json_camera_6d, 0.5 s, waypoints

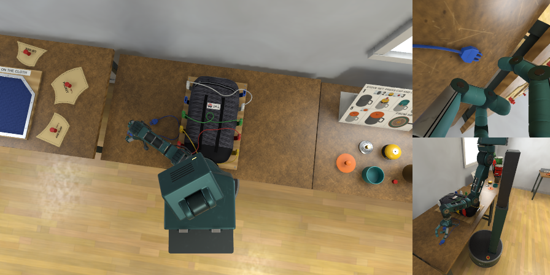R -422 -29 1478, -62 0 78, -77 -19 -61, 52, tips 0 30 106, 32 18 153, -32 18 153. Base. Camera 1524, -1 -12 -99
{"arm": {"position": [-0.422, -0.029, 1.478], "rotation": [-0.147, 0.982, -0.119, -0.767, -0.189, -0.613], "gripper": 0.052, "thumb": [0.000, 0.030, 0.106], "index": [0.032, 0.018, 0.153], "middle": [-0.032, 0.018, 0.153]}, "base": [0.000, 0.000, 0.000]}

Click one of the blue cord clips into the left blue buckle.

{"arm": {"position": [-0.421, -0.021, 1.534], "rotation": [-0.235, 0.965, -0.117, -0.750, -0.256, -0.609], "gripper": 0.052, "thumb": [0.000, 0.029, 0.106], "index": [0.032, 0.018, 0.153], "middle": [-0.032, 0.018, 0.153]}, "base": [0.000, 0.000, 0.000]}
